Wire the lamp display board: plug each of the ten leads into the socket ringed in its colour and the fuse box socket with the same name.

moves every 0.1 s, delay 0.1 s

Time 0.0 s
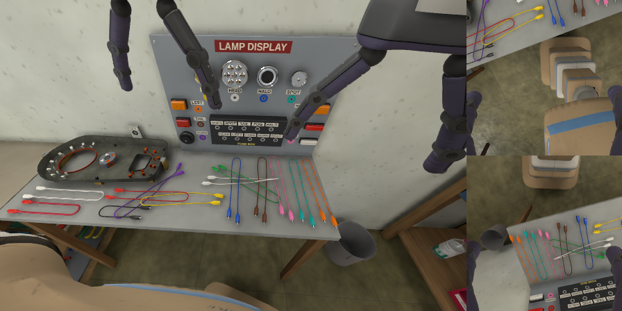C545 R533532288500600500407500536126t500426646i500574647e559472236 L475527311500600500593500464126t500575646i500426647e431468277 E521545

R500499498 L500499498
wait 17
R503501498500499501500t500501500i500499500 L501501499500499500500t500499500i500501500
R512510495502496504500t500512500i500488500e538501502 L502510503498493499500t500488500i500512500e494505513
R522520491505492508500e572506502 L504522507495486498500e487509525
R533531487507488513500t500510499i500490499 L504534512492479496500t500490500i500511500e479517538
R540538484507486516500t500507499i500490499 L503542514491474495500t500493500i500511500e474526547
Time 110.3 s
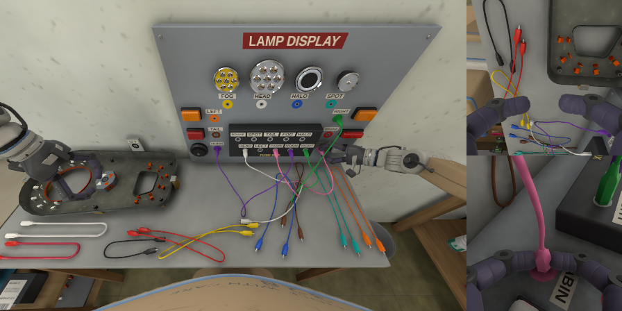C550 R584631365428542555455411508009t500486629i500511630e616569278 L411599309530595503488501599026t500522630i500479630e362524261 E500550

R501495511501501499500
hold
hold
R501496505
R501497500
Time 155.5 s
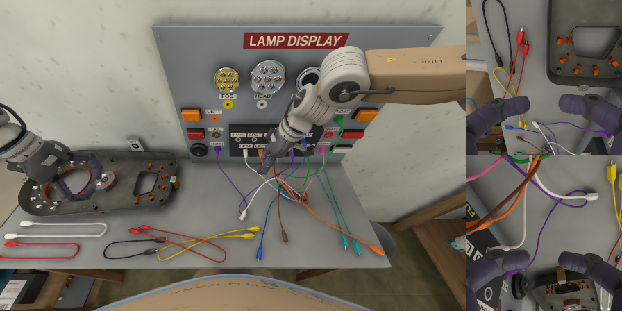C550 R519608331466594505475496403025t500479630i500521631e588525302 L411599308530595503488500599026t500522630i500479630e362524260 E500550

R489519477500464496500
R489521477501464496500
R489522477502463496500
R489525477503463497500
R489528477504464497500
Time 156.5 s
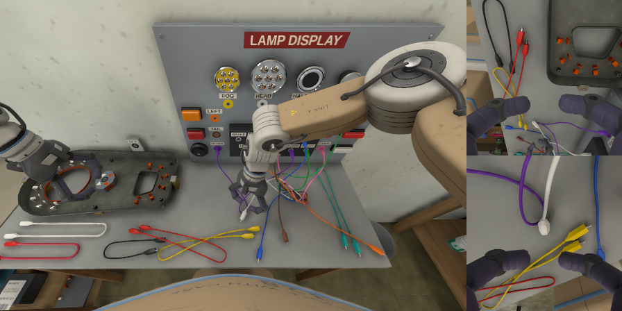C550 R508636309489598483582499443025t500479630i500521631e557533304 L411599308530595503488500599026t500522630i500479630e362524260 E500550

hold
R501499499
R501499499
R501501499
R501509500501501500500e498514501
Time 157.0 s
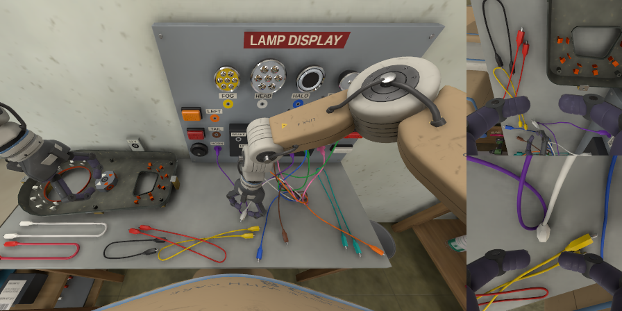C550 R507641307491598484586500449025t500479630i500521631e555536304 L411599308530595503488500599026t500522630i500479630e362524260 E500550

R501518501502501499500e498522498
R501520500502501499500e496524498
R501517499e498520497
R501514499e498515497
R501512499e499514497
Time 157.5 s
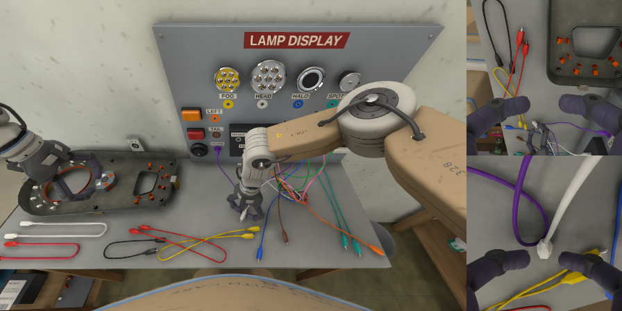C550 R507649308492599486586500448025t500479630i500521631e554545304 L411599308530595503488500599026t500522630i500479630e362524260 E500550

R500506499
hold
hold
hold
R504501500501514500500
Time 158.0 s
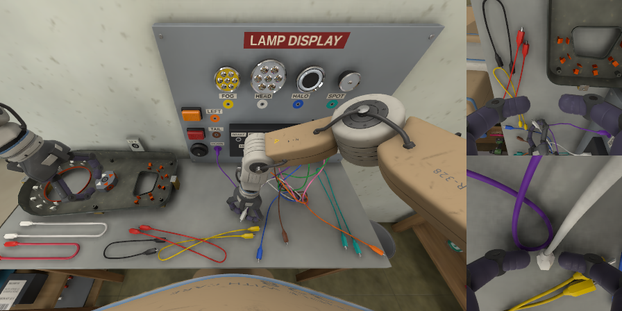C550 R507652308492599486586500448025t500479630i500521631e554549303 L411599308530595503488500599026t500522630i500479630e362524260 E500550

R506504501501526500500t500506500i500495500
R506504501500521501500
Ri500495500
Rt500502500i500495500
Rt500502500i500495500
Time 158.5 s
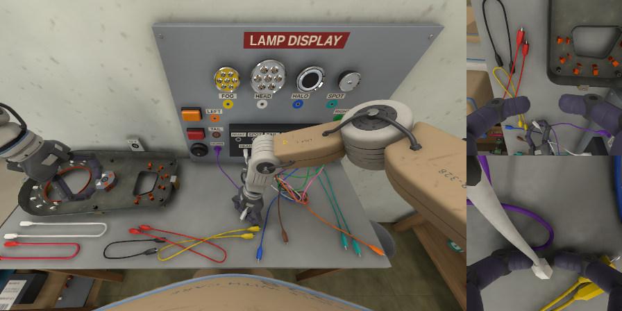C550 R509654309488599489570500428015t500484630i500516631e559551303 L411599308530595503488500599026t500522630i500479630e362524260 E500550

Rt500502500i500495500
Rt500503500i500495500
Rt500504500i500495500
Rt500501500i500501500
Rt500498500i500503499
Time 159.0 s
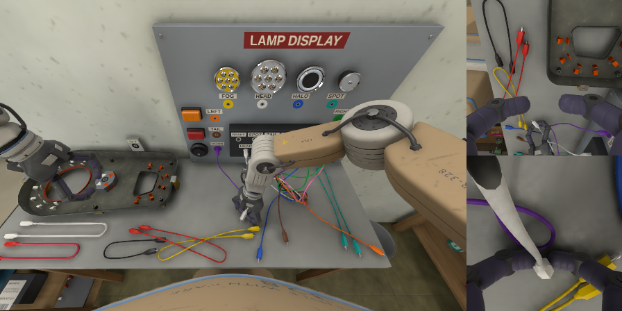C550 R509654309488599489570500429007t500487630i500511631e559551303 L411599308530595503488500599026t500522630i500479630e362524260 E500550

R501499498500499500500t500494500i500507499
R500498498500496500500t500492500i500508500
R499497498500492500500i500507500
R498496498499486501500
R498495497499483501500
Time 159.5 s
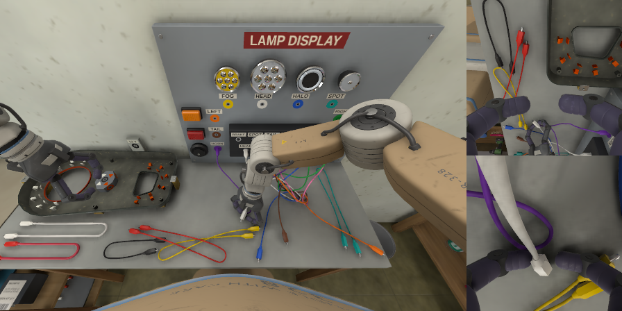C550 R508654308489599488574500433022t500480630i500519631e558551303 L411599308530595503488500599026t500522630i500479630e362524260 E500550

R499496498499487501500t500499500
R500497498500493500500
R501498498500497500500
hold
hold
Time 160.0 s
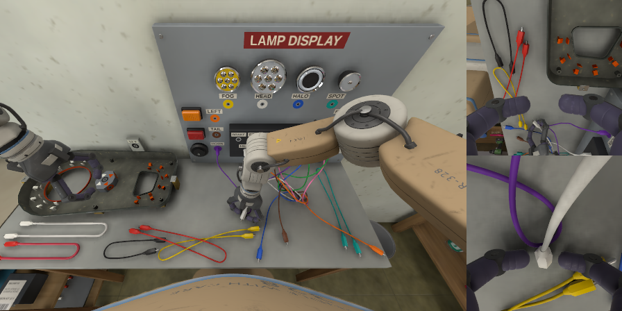C550 R507652308490598485585500448026t500478630i500521631e555549303 L411599308530595503488500599026t500522630i500479630e362524260 E500550

Rt500506500i500495500
hold
R501500499i500495500
Rt500503500i500495500
R501499499i500495500
Rt500499500i500495500
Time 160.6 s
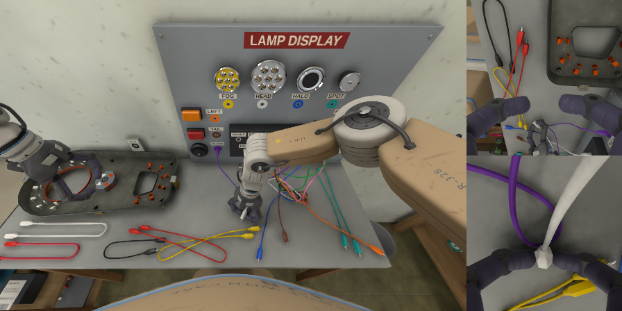C550 R507653308490598485585500448014t500484630i500515631e555549303 L411599308530595503488500599026t500522630i500479630e362524260 E500550

Rt500502498i500494497
Rt500510493i500485489
Rt500517488i500477482
Rt500517488i500476482
Rt500519488i500475482
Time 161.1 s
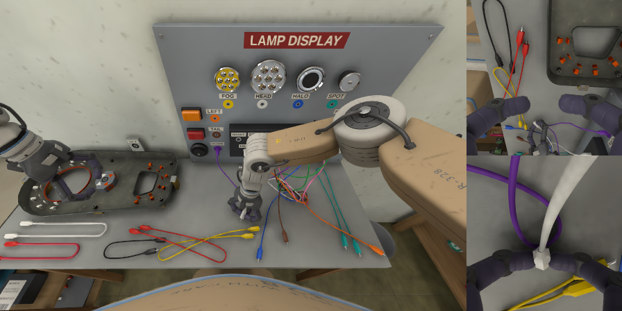C550 R507653308490598485585500448009t500485629i500511629e555549303 L411599308530595503488500599026t500522630i500479630e362524260 E500550

Rt500516491i500478487
Rt500512493i500483491
Rt500508495i500487493
hold
R502496499
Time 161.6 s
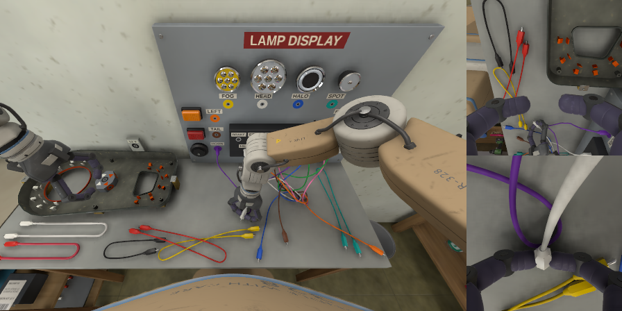C550 R507653308490598485585500448009t500486630i500511630e555549303 L411599308530595503488500599026t500522630i500479630e362524260 E500550

R503485500500502500500
R504471501500505501500
R507458503501512501500
R511451506501519501500t500509494i500486492
R514450509500525502500t500511493i500483490
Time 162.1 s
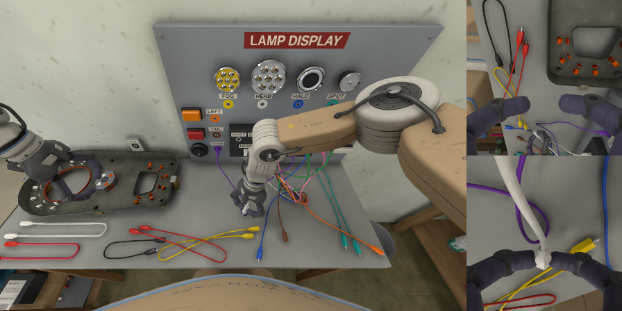C550 R509640309488598487579502438009t500486630i500511630e560543305 L411599308530595503488500599026t500522630i500479630e362524260 E500550

R515451512499530503500t500513491i500481488
R514456513499534503500t500515490i500478486
R513461514499534503500t500516488i500476483e530481497
R512462515499535504500t500518487i500474481e527483495
R511464515499536505500t500517488i500476483e525486494
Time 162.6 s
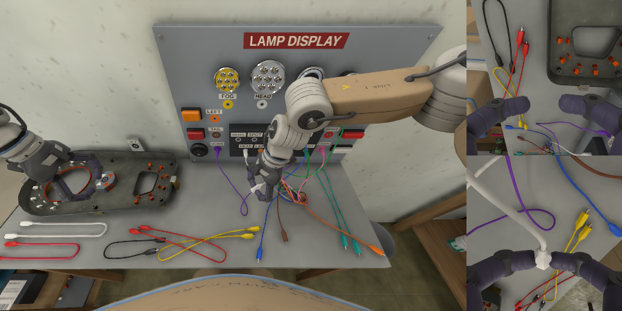C550 R515618316478597497534505406009t500486630i500511630e578531305 L411600308530595503488500599026t500522630i500479630e362524260 E500550

R510468515500536505500i500475482e522490494
R509469517500537506500t500518487i500474481e518490494
R508471518501537507500
R507472518502537507500
R506474518502537507500
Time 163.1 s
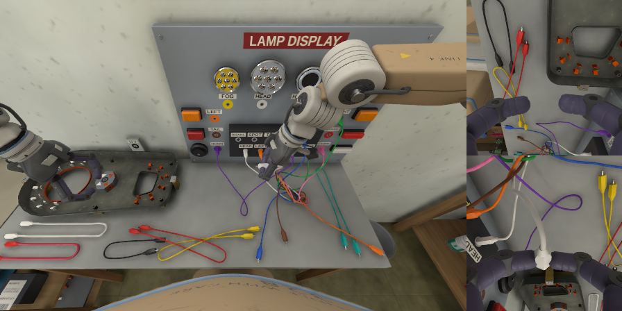C550 R519602326470594515470505405009t500486630i500511630e590525301 L411599308530595503488500599026t500522630i500479630e362524260 E500550

R505475519503536507500
R503475521504537507500
R502477521505537506500e486486501
R501478522507537506500e479477500
R501480523508536505500e472471498
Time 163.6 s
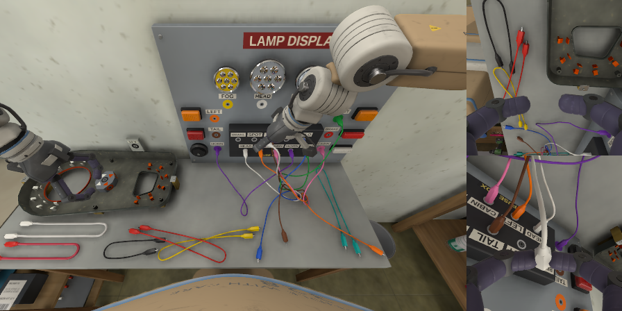C550 R521590337476589538418503443009t500486630i500511630e589520300 L411599308530595503488500599026t500522630i500479630e362524260 E500550

R500481527509536505500e462468496
R500484530509534504500e455472495
R500489530508527503500e460482496
R500495526505518502500e470495499
R501499516503509501500
